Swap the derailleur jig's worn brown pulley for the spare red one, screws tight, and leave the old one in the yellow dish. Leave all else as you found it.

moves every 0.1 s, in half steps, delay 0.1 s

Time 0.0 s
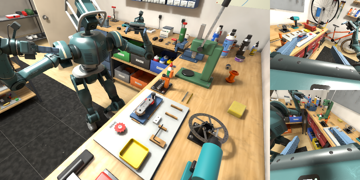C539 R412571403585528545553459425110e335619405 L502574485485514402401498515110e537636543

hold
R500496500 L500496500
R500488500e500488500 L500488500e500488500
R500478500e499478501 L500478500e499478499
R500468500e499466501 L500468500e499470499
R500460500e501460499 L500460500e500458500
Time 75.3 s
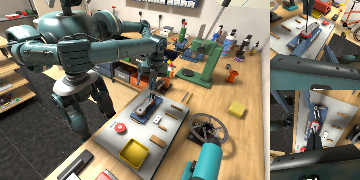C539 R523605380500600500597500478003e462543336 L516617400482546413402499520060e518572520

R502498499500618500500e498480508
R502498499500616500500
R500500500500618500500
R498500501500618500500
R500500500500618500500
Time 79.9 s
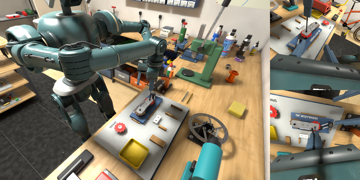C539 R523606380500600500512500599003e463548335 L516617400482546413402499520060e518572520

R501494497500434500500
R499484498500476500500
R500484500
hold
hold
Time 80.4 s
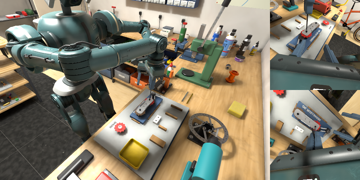C539 R523603379500600500473500596003e463548335 L516617400482546413402499520060e518572520

hold
R500480500
R498460497502502499500
R484452484504508499500
R470458467509516499500e465476456
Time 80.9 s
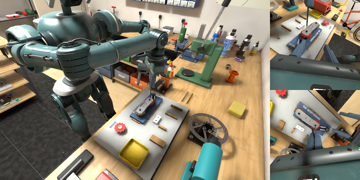C539 R523598379500600501474499597003e462546335 L516617400482546413402499520060e518572520

R459472451514524500500
R450488442519528499500 L502498496502500499462
R447498437519530499500 L511494485
R447498437519532499500 L523490467
R448498439519532499500 L537482445502504499500
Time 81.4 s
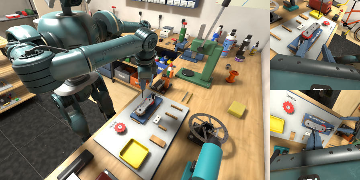C539 R510593364504599515498485599003e447545317 L518616398482547413402499520042e519573519

R448498439520530501500 L544480430506508498500
R448496436520530501500 L531488442512516496500
R448496436519530499500 L509500464517524493500
R447496437519530499500e407512465 L498506477519530492500
R448496439519530499500 L495508482519530492500
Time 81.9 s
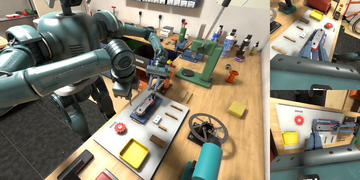C539 R496592347512594531527467591003e424551302 L525614384471556422406500534022e529578503

R449496438519532499500 L494508485519528492500e523494445
R448496436519532499500 L495508486517528493500e521488446
R448496436519530499500 L496506488514524495500e516494453
R449496438519530499500 L497504492509516496500
R451496439517530500500 L498502497505508497500
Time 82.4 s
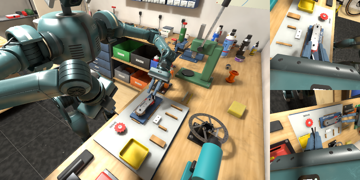C539 R482590330524587542551452572003e398555297 L523616380458568440418499557022e535577488

R453496443516528499500
R466496455512520499500
R481500472507512500500
R491500487504506499500 L503500501
hold
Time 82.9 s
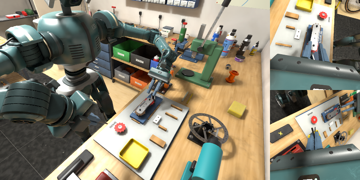C539 R473590318533582547563444554003e381557298 L523616380457569442419499559022e535577486

hold
hold
L494516492500498500495
L490530485
L488532486
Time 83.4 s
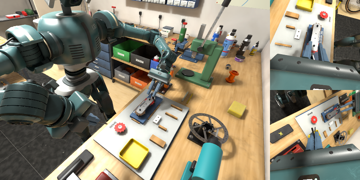C539 R473590318533582547562444554003e380558298 L522618379458569442419499558017e535578486

L494526492502500499500
L498514497
hold
L500500500
L500500500500500500495
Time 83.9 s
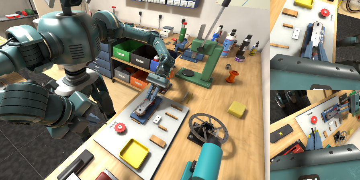C539 R473590318533582547562444554003e380558298 L521623377458570442418499558017e535580483

hold
L500500500500500500497
hold
L500500500500500500497
hold
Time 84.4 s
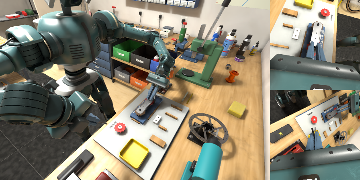C539 R473590318533582547562444554003e380558298 L521623377458570442418499558008e535580483

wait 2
L500498500
L500496500
L500496500
hold
L500498500
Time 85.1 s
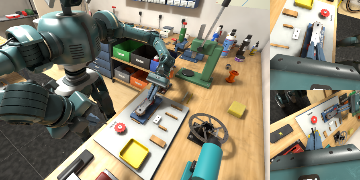C539 R473590318533582547562444554003e380558298 L521622377458570442418499558007e535580483

hold
L500498500
L500498500
L500490500
L502484499
L505478489500504500500
L512478475500510500500
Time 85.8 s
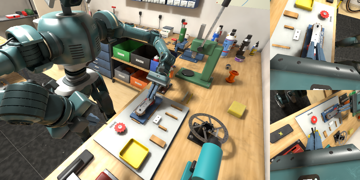C539 R473590318533582547562444554003e380558298 L522619377458570442419499558007e536579483

L523488452501518502500
L533500436501524502500
L536508429500526500500
L534514433499524498500
L521528454499518498500
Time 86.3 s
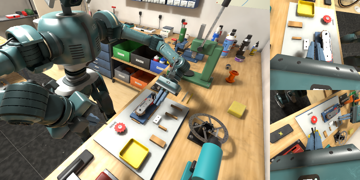C539 R473590318533582547563444554003e380558298 L529618362447570452432498573007e537579463

L511544478500508500500
L504548492500502500500
L502540499
L500522500
hold
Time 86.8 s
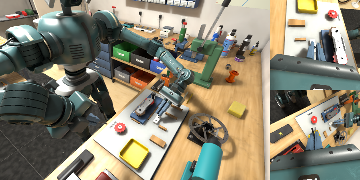C539 R473590318533582547562444554003e380558298 L531629357444570455436499577007e534583451

hold
hold
L503502501
L503506501
L500508500
L500508500
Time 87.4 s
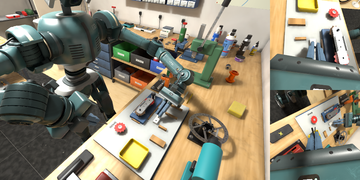C539 R473590318533582547562444554003e380558298 L532629357444570455436499577007e534584451

L500508500
L500508500
L500506500
L500506500
hold
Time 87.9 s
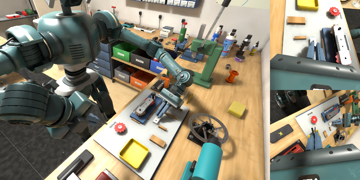C539 R473590318533582547562444554003e380558298 L531631357444570455436499577007e533585451

hold
hold
L500502500
L500504500
L500506500
L500504500500500500510
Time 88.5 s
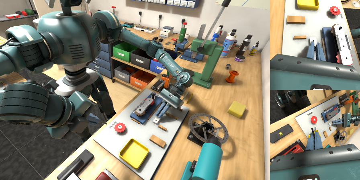C539 R473590318533582547562444554003e380558298 L531632357444570455436499577007e533585451

L500502500
hold
hold
L500498500
L501488502
L501472504500498500505
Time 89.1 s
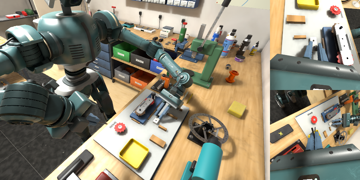C539 R473590318533582547562444554003e380558298 L531633357444570455436499577017e533585450

L486456505500494500500
L466446507500488500500
L448448509499482498500
L436458510499478498500
L432472511499476498500e510480549
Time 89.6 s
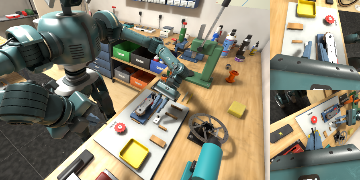C539 R473590318533582547562443554003e380558298 L525621359449570450430499571022e536581459

L436484510500478500500
L454492508500484500500
L472496505500490500500
L487498502
L496500501500498500500
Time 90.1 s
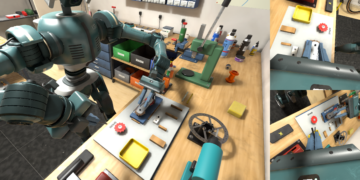C539 R473590318533582547562444554003e380558298 L511617361459570442419500558022e537578468

L500500500
hold
L500502500500500500495
L495512493501502502500
L490524490501502504500
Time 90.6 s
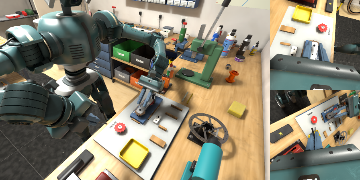C539 R473590318533582547562444554003e380558298 L510617361459570442418500557017e537578468

L490528490
L493524493501502502500
L498512497
hold
hold
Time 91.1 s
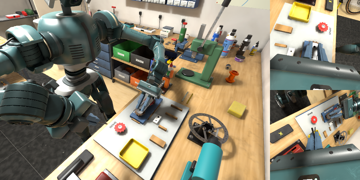C539 R473590318533582547562444554003e380558298 L508622359457570443419498559017e537581465

L498500501500500500495
hold
L500500500500500500496
L500500500500500500497
L500500500500500500497
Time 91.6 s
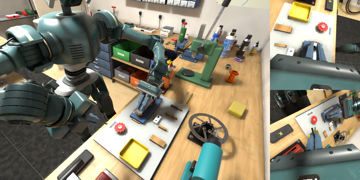C539 R473590318533582547562444554003e380558298 L508622359457570443419498559008e537581466

hold
L500500500500500500497
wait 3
L500498500
L500496500
hold
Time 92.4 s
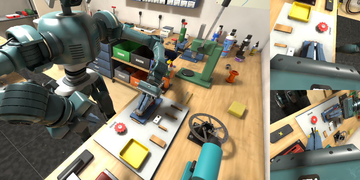C539 R473590318533582547562444554003e380558298 L508622359457570443419498559007e537581466

L500498500
L500498500
L500498500
hold
L500498500
L500492500
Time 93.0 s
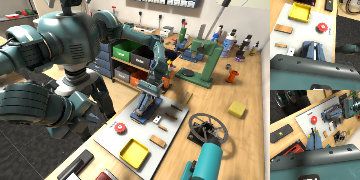C539 R473590318533582547562444554003e380558298 L508621359457570443419498559007e537581466

L502484499
L510476498500504500500
L521476492500508500500
L545488484500516500500
L564502477500526500500
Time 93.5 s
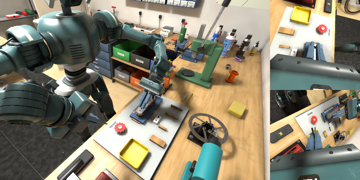C539 R473590318533582547562444554003e380558298 L511617359455570444421498561007e537579464

L572508474500528500500
L564514477498526501500
L542528488498518501500
L523546494
L509546499501502497500
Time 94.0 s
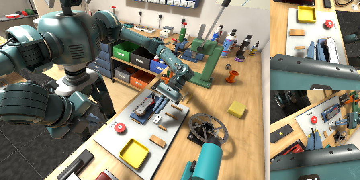C539 R473590318533582547562444554003e380558298 L527621353443569455436498577007e534580449

L502538499
L500520500
hold
hold
hold
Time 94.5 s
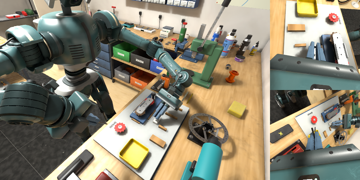C539 R473590318533582547562444554003e380558298 L528628353444570456437499578007e533583447

L502504499
L503508498
L502510499
L500510500
L500508500
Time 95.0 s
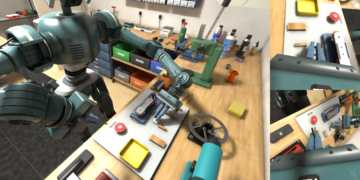C539 R473590318533582547562444554003e380558298 L528630353444570456437499578007e532584447

L500506500
L500506500
L500506500
hold
hold
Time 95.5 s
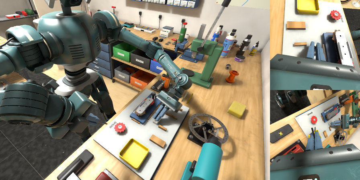C539 R473590318533582547562444554003e380558298 L528632353444570456437499578007e532585446

hold
L500502500
L500504500
L500506500
L499504498500500500510
hold
L500502500
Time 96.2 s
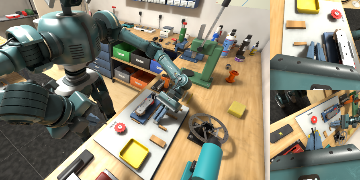C539 R473590318533582547562444554003e380558298 L528633352444570455437499578008e532585446

hold
L500498500
L501484502
L502466503500500500537
L501444509500498500500
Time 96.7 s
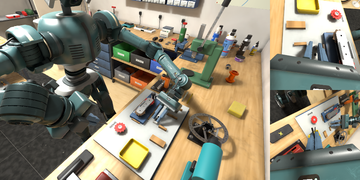C539 R473590318533582547562444554003e380558298 L528632352444570456437499578017e532585446

L498434518500494500500
L482450537500484500500
L464474554500476500500
L454490564500472500500
L456494560500474500500e505490594
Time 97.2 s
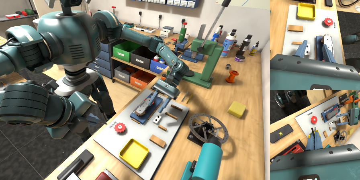C539 R473590318533582547562443554003e380558298 L525619360450570450429499570054e536580461

L466496546499482503500e501488568
L478498528499488503500
L489500512
hold
hold
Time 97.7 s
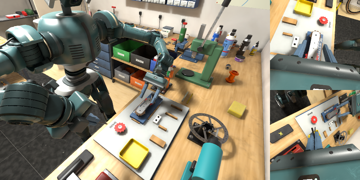C539 R473590318533582547562444554003e380558298 L517618371458570442418498558054e537578477

L498510497500500500494
L495520493
L493526490500502500497
L493528490
L494526495
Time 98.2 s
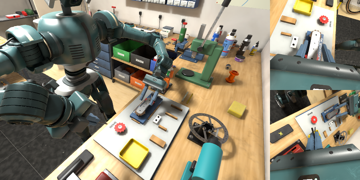C539 R473590318533582547562444554003e380558298 L516621370457570442419498558046e537580476

L496520498
hold
hold
L500500500500500500494
hold
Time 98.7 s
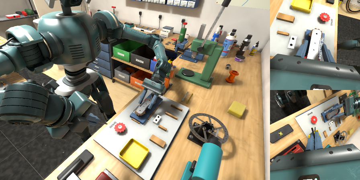C539 R473590318533582547562444554003e380558298 L515625369457570443419498558046e536582475

L500500500500500500494
hold
L500500500500500500494
hold
L500500500500500500494
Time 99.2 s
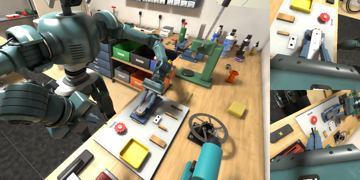C539 R473590318533582547562444554003e380558298 L515625369457570443419498558032e536582475

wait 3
L500490500
L503480501
L516470499
L534470500
L562482498
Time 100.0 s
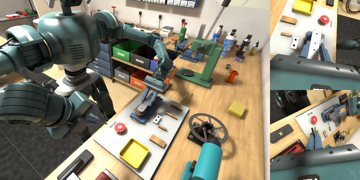C539 R473590318533582547562444554003e380558298 L517621369457570443419498558032e537580475

L585498500
L594506498
L595506497
L594506498
L590510501
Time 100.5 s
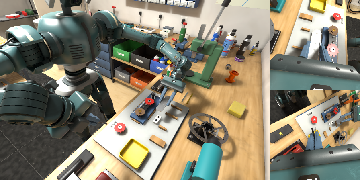C539 R473590318533582547562444554003e380558298 L541621368457570443419498559032e537580470

L568528499
L542542498
L519546499
L506538501
L500522500
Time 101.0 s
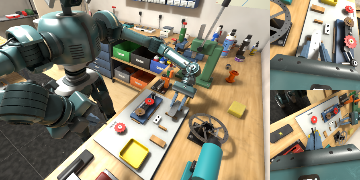C539 R473590318533582547562444554003e380558298 L554630368457570443419498558032e536582461

hold
hold
L500500500
hold
L501504502
L502510503
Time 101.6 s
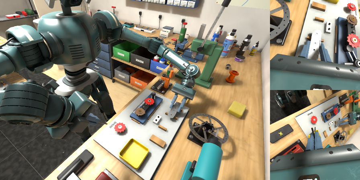C539 R473590318533582547562444554003e380558298 L554632368458570443419499558032e535583461

L501512502
L500510500
L500508500
L500506500500500500517
hold
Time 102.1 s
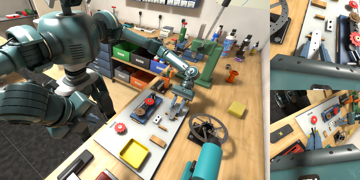C539 R473590318533582547562444554003e380558298 L554634368458570443419499558032e535585460

hold
hold
L501498502
L502486503
L501470504500500500524
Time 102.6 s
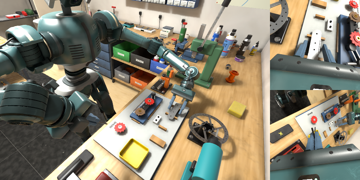C539 R473590318533582547562444554003e380558298 L555634368458570443419499558049e535585460

L483456500503494501500
L459450494504488499500
L439454489505482497500
L425464486507480495500e509468538
L417474485508478497500e507470527
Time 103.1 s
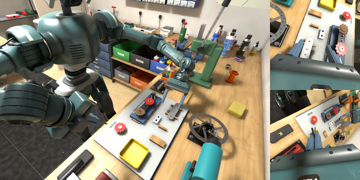C539 R473590318533582547562443554003e380558298 L545622367465573441413498550073e537580468

L414482484506476498500e504478517
L412490486506476498500e505476507
L413496487508476497500e504478492
L416498488509476499500
L423500488507478500500
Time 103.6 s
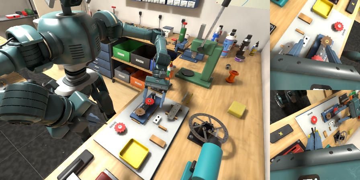C539 R473590318533582547562444554003e380558298 L521619363480578440404498530073e538573471

L443500491504482499500
L465500495502488499500
L484500499
hold
hold
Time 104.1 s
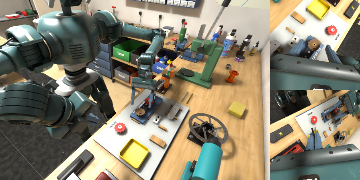C539 R473590318533582547562444554003e380558298 L510619362487579441402498519073e539571466

L498510494500500500495
L496522491
L495530489501500502495
L496530488
L497526492
